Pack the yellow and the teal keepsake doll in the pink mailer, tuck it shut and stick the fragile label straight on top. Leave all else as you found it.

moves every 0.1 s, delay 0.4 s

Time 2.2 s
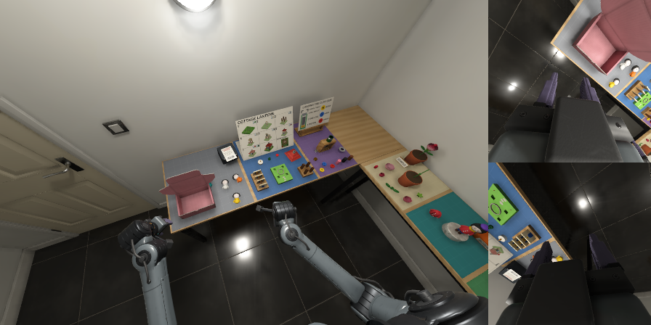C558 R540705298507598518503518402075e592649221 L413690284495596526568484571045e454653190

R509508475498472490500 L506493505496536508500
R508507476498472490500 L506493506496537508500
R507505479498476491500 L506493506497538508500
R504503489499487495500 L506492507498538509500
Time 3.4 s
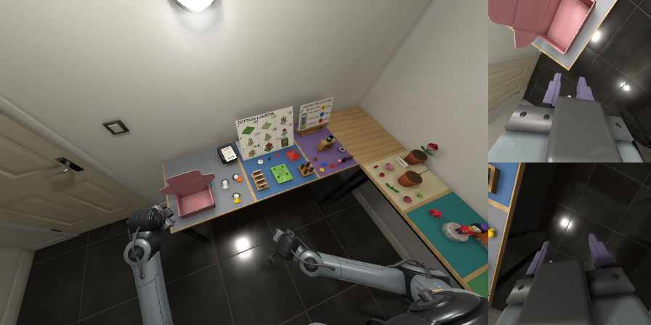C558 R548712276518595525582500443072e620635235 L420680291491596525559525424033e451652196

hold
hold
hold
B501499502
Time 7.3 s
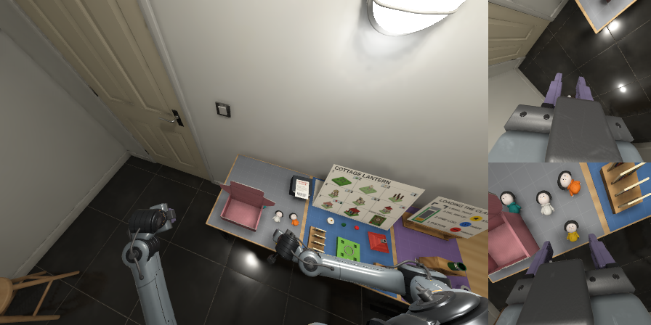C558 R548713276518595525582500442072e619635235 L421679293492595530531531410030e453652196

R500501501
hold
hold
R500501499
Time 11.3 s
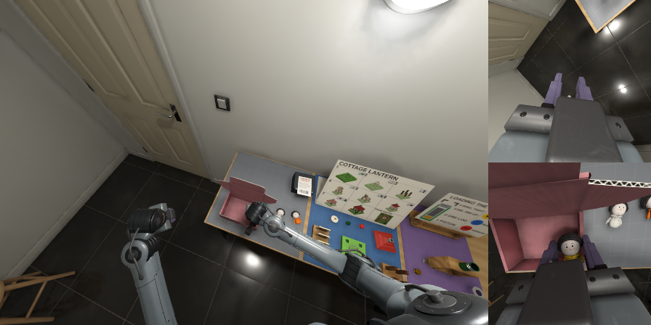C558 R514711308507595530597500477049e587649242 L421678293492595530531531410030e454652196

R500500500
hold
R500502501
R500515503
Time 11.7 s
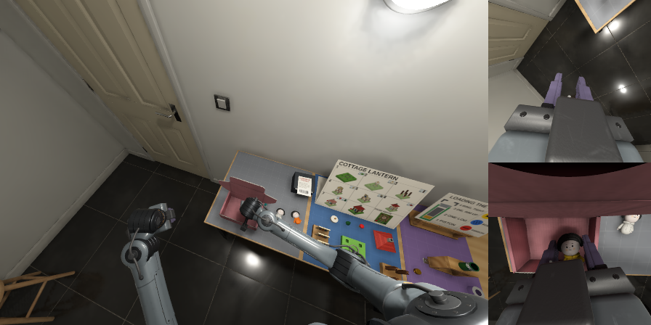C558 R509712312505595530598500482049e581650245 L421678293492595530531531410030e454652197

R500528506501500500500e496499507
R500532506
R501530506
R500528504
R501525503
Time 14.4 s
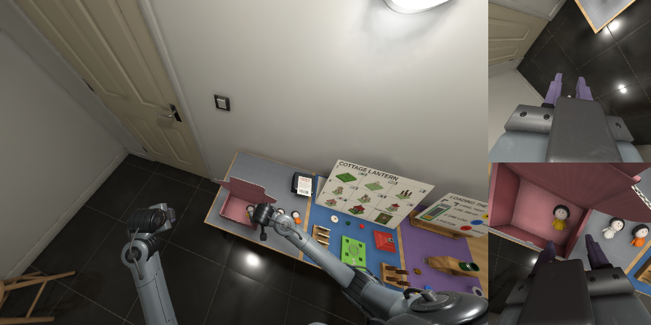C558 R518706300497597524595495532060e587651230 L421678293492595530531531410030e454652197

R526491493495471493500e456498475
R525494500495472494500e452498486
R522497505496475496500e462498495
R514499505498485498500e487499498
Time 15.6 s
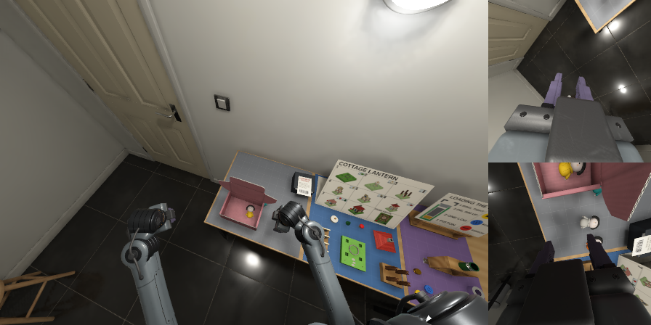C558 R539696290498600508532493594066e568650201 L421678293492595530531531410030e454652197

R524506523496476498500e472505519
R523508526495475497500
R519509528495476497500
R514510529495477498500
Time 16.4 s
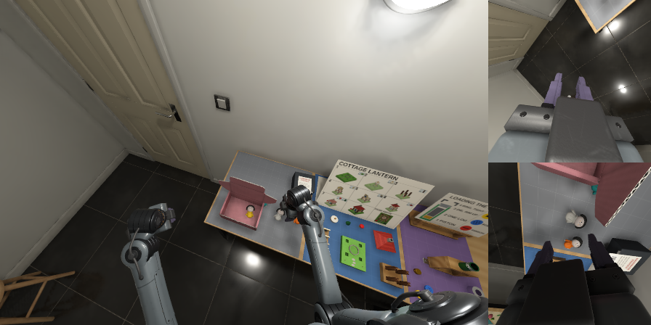C558 R552701305501600497483503598070e562653218 L421678293492595530531531410030e454652197

R483517524495478507500
R479518524495479508500
R476518523496479508500
R476518522496478508503
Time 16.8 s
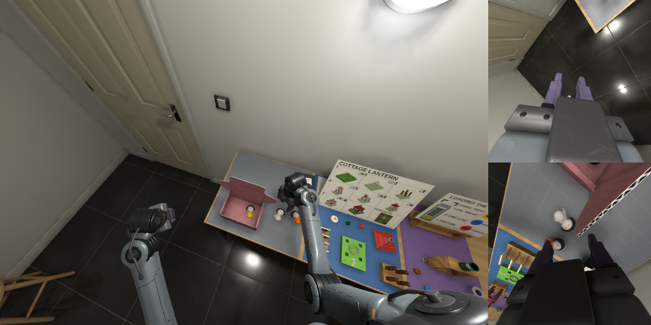C558 R551707316498599490453508588070e558653230 L421678293492595530531531410030e454652197

R477518521496479509500
R479516519496481509500
R485511513498486506500
R492506506499492503500
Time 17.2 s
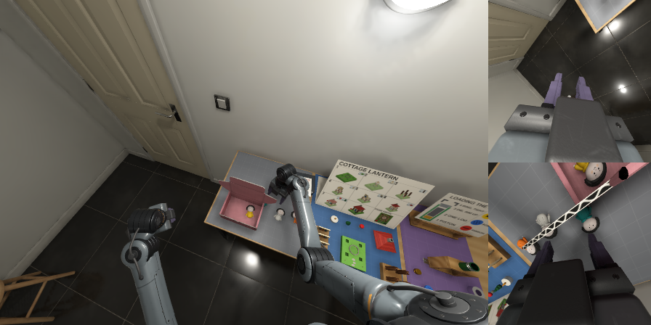C558 R540716327491597479423506563070e555648253 L421678293492595530531531410030e454652197

R496504501
R498501501500500501500
R500500500
hold
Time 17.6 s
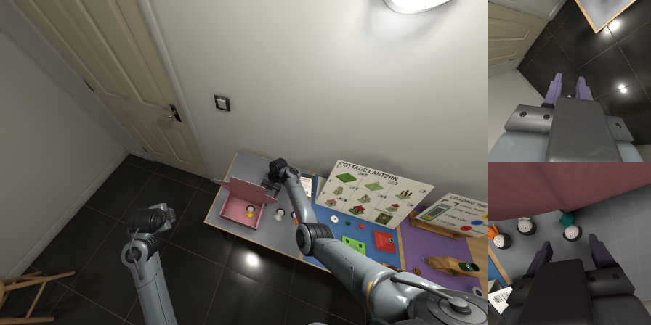C558 R534721333487595472411501545073e556642267 L421678293492595530531531410030e454652197

hold
hold
R498511496
R496522492500499500500
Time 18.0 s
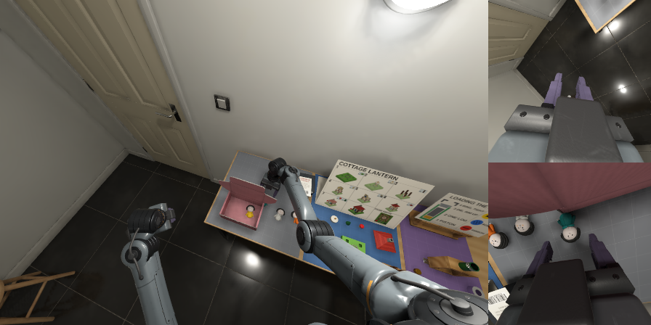C558 R533722334486595472410500545073e556642268 L421678293492595530531531410030e454652197

R496524491
R497521493
R497517495
R498514496501500500472
R499508498
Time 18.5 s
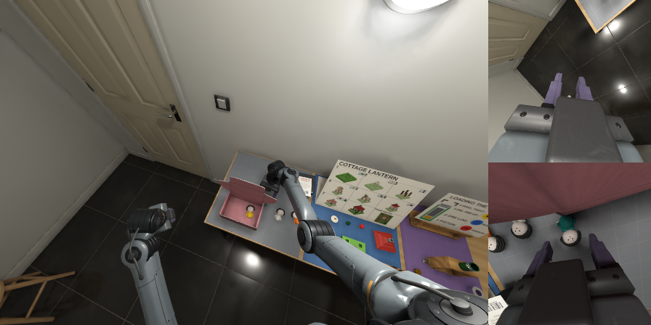C558 R532727332486595472410500544073e557641268 L421678293492595530531531410030e454652197

R500504498500500500500
hold
hold
hold
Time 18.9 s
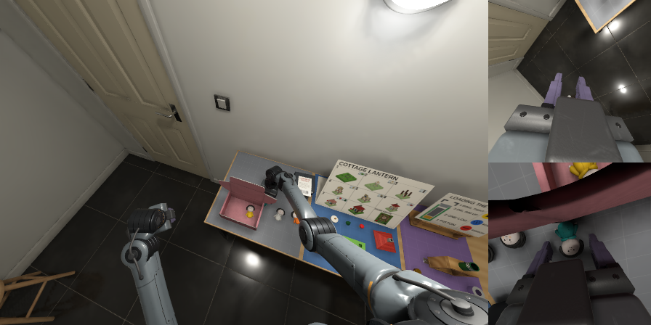C558 R531735329486595472410500544073e558641269 L421678293492595530531531410030e454652197

R499501500
Re503497506
Re507493512
Re508490516
Re508488518
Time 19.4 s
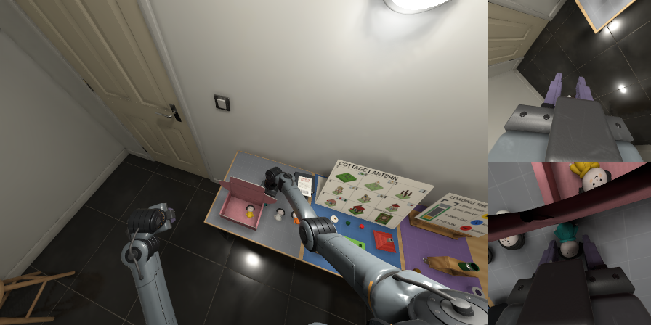C558 R531735329487595472410500544049e558641269 L421678293492595530531531410030e454652197

Re506487519
R499501499e504486519
Re502484519
Re498483519
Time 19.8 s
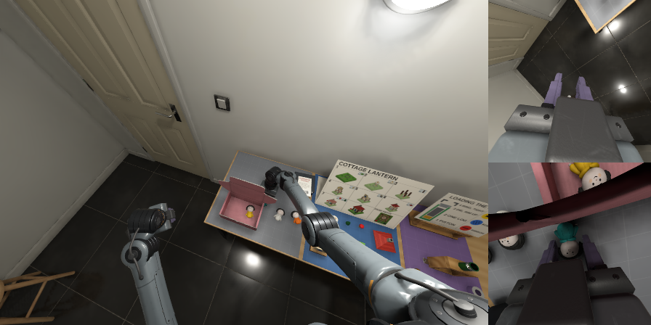C558 R531735329487595472410500544049e562637276 L421678293492595530531531410030e454652196

Re495483518
Re492483517
R502490502
R508476507e516503499
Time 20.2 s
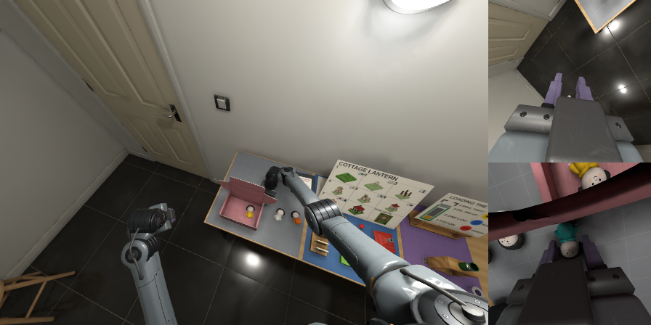C558 R531735329487595472410500544049e562630284 L421678293492595530531531410030e454652196

R517465509500505499500e527508492
R524460509501512498500
R521469506501512498500
R513483503500507499500
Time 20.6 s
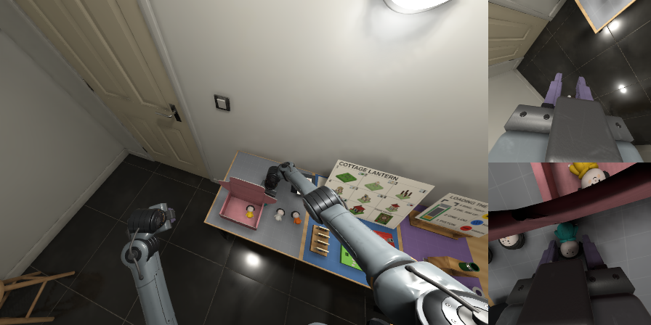C558 R531732330487595473410500544049e565627288 L421678293492595530531531410030e454652197

R505490504500504500500
R502490509502503499500e512490508
R504491506502503499500e523482514
R508493498499504500500e525482512
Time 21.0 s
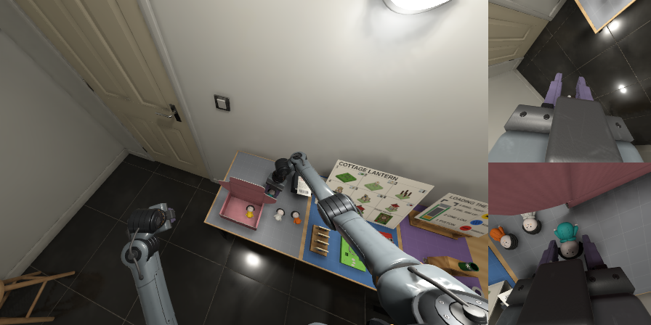C558 R540718333485596476417501556049e575630284 L421678293492595530531531410030e454652197

R509495494498504500500e518489506
R507494498499503500500e513493503
R505492501500503500500e511494502
R506491502500504499500e510494501
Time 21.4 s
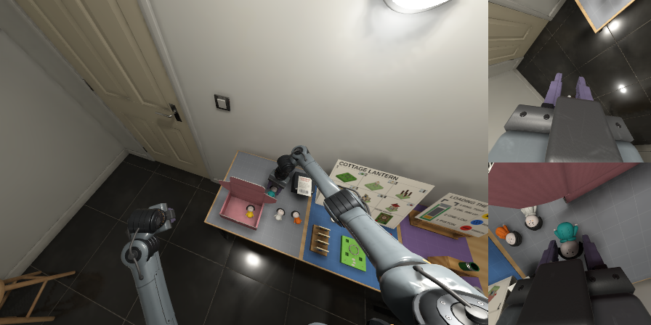C558 R541714336485597479420501559049e580626287 L421678293492595530531531410030e454652197

R508489501501506499500e516494500
R517478497502513498500e536489497
R526469490502520497500e553482490
R526471476501523497500e558481481
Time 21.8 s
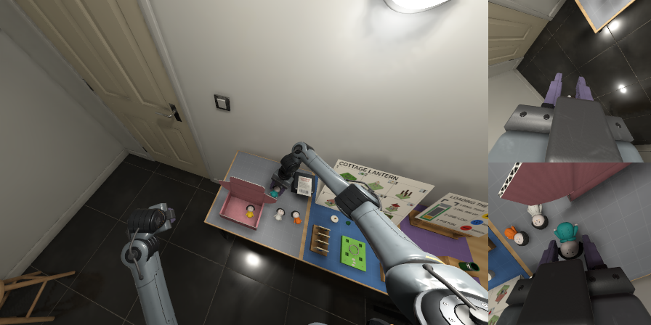C558 R545712334484596478423502564049e587622289 L421678293492595530531531410030e454652197

R518479463501524498500e557480475
R510488454501523499500e550479474
R502495451501522500500e539483474
R491498453502523500500
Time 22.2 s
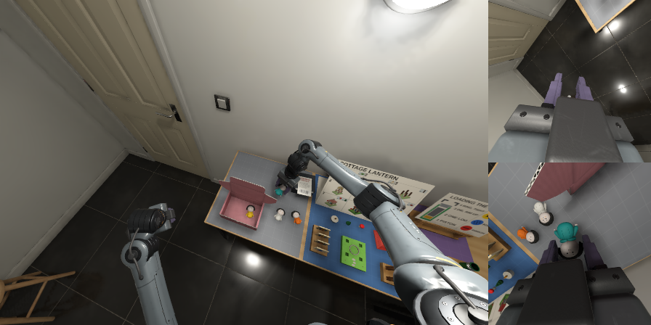C558 R553701332484598486441502581049e609615284 L421678293492595530531531410030e454652197

R480499457502524500500
R467499468501524501500
R456498480501523502500
R450498490501522502500
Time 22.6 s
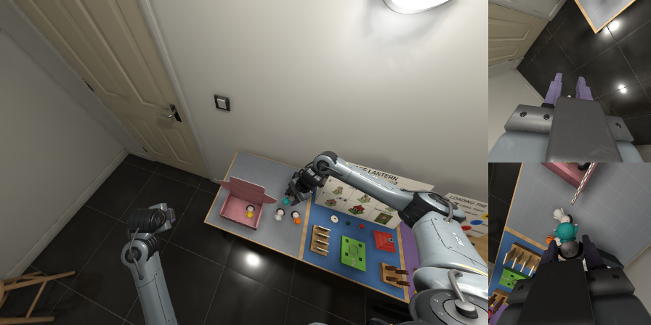C558 R557696311482598494473501596049e626608273 L421678293492595530531531410030e454652197

R450499496501520502500
R449501501501519502500
R449505504501519501500e458521515
R451510508501520502500e459516515
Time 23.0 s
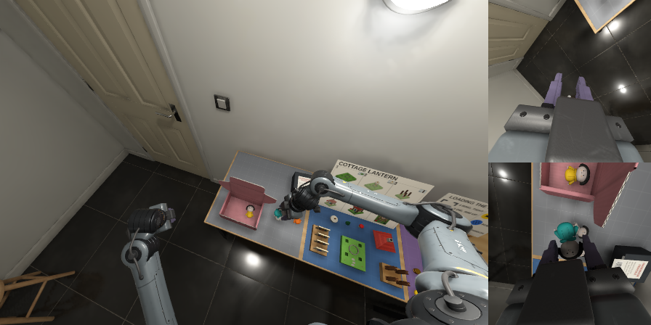C558 R543696299480598502504499600049e624614270 L421678293492595530531531410030e454652196

R454514513501520503500e462517507
R457520516501519504500e464520498
R460524519502519504500e467520492
R465524519502517504500
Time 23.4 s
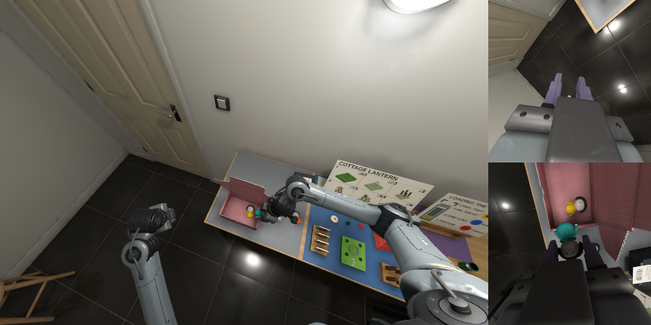C558 R518697300480597511538498593049e602627277 L421678293492595530531531410030e454652196

R471521517501514503500
R482514512501510502500
R491507506501505502500
R498503502
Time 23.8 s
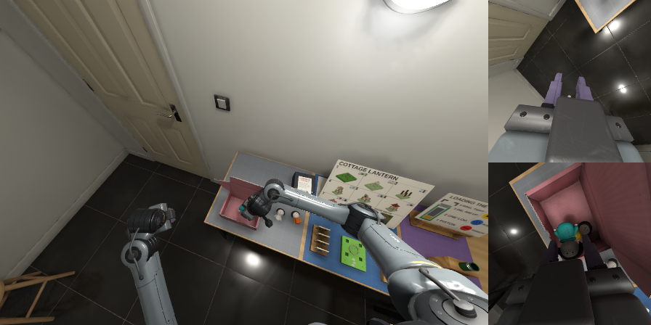C558 R501705306479596518561499579049e590633276 L421678293492595530531531410030e454652197

R500501501
hold
hold
R499514503
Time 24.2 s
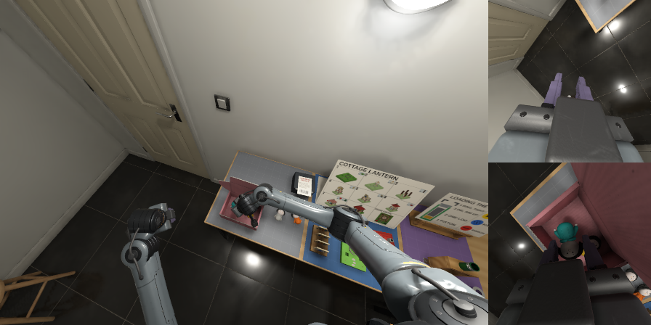C558 R492711311479595522572500569049e582636275 L421678293492595530531531410030e454652197

R498529506500501499500
R497533506
R497531505
R497529503
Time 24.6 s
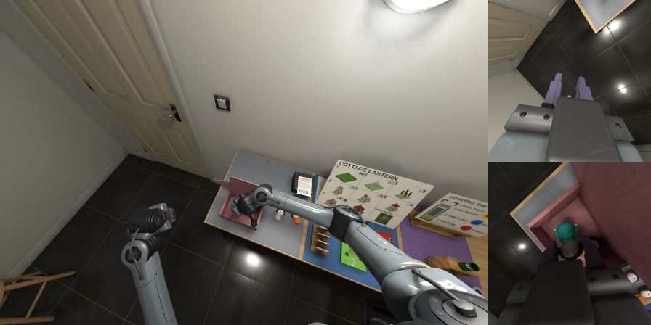C558 R492714312478595522572500569049e581636275 L421678293492595530531531410030e454652197

R498526503
R498519502
R499512501500500500511
R499505500
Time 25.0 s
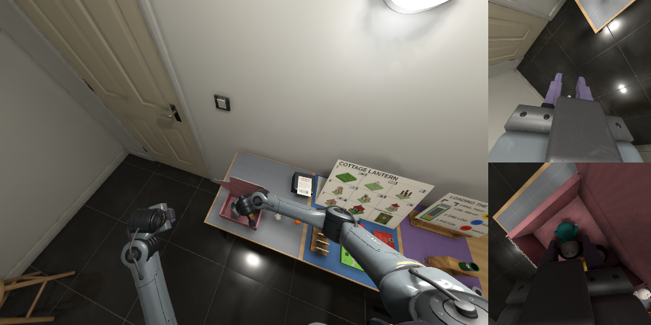C558 R490728314480595522573500568049e575638274 L421678293492595530531531410030e454652197

hold
hold
R501500500
hold
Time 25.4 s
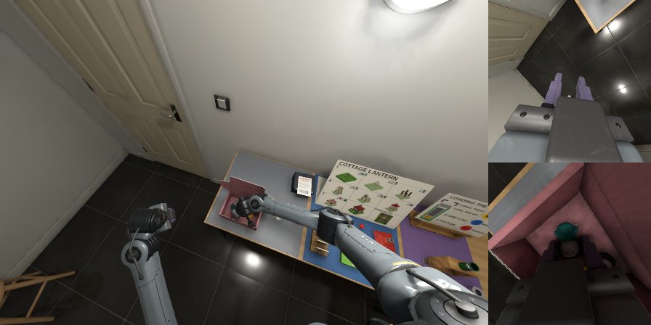C558 R490735315479595522573500568049e572638274 L421678293492595530531531410030e454652197

hold
hold
R501487499
R503474497e515496504
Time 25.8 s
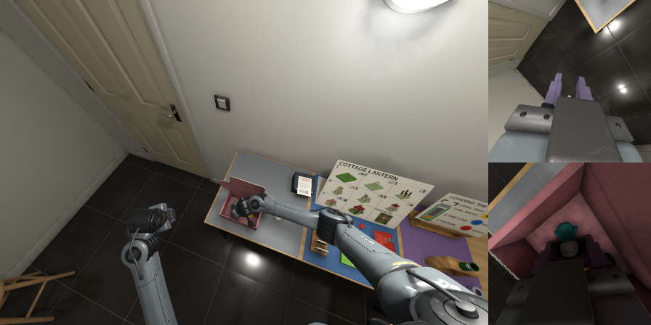C558 R490734315479595522573500568060e572638274 L421678293492595530531531410030e454652197

R504470497e516495504
R504470497e513496502
R502471494501498498500e508497502
R503473490502493494493
R504476483505479483500
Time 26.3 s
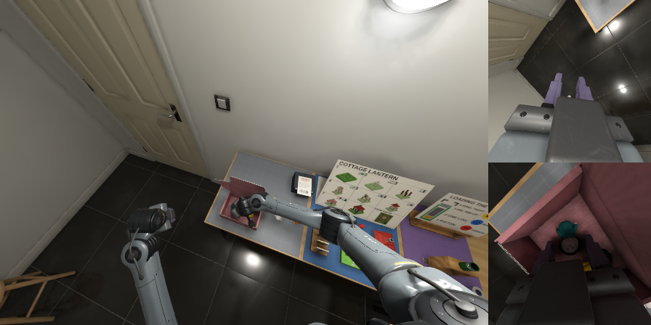C558 R491727314479595522573500568060e577637275 L421678293492595530531531410030e454652197

R505480479509468473487
R501485484508473479500
R500490491504483488500
R502493494501489492500
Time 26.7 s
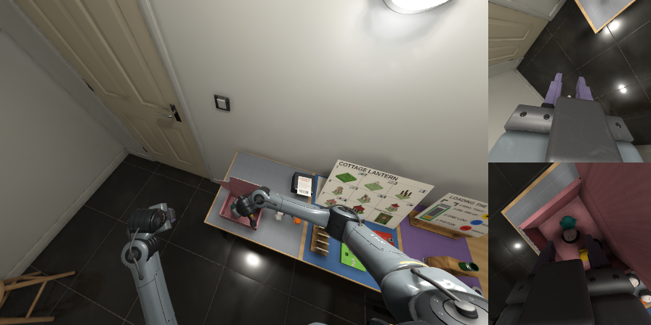C558 R492716311482596523569496572060e579636275 L421678293492595530531531410030e454652197

R499494494501490494500
R498494493501490495500
R498493493502490495500
R494492493502490495500e490520471
